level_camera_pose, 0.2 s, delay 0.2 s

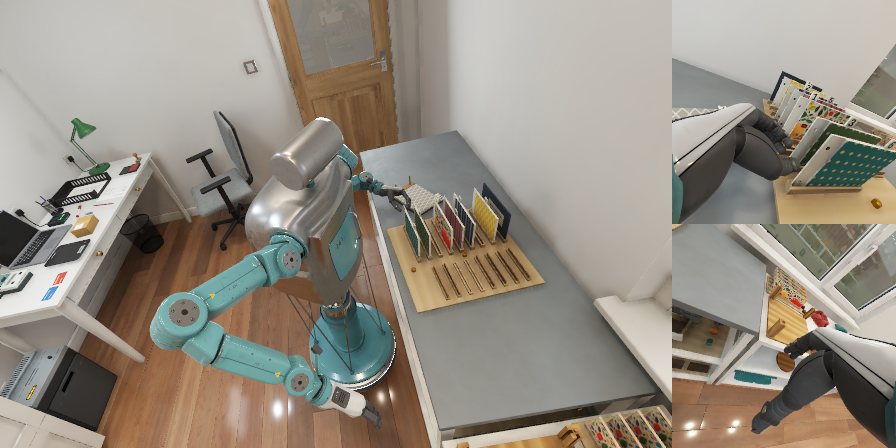R -136 913 266, 0 100 0, 93 0 -38, 96, tips 15 -12 123, 21 106 124, 4 106 125. L 100 981 1079, 23 39 -89, -97 -2 -26, 18, tips 15 -30 124, 21 -64 125, 4 -63 125. Base. Camera 1076, -14 68 72, 98 20 0
R466728316500600500593500462096t500500500i500500500m500500500 L525745520523539411403498474018t500500500i500500500m500500500 B500500500

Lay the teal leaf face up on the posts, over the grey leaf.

L524746514519536409402502481018
